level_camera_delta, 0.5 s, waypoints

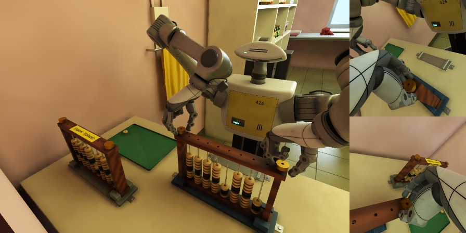R 2 333 499, 0 100 1, -99 0 -17, 30, tips 15 27 134, 26 71 135, 6 73 135, -11 46 60. L 246 335 323, 1 100 0, 48 0 -88, 31, tips 15 -28 134, 26 -75 136, 7 -75 135, -11 -45 63. Base. Camera 577, -3 49 87, 100 6 0

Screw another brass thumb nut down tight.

R500501503499375499501t500501500i500502500m500501500r500498509 L500498502500375500499t500501500i500501500m500501500r500501508 B500500500
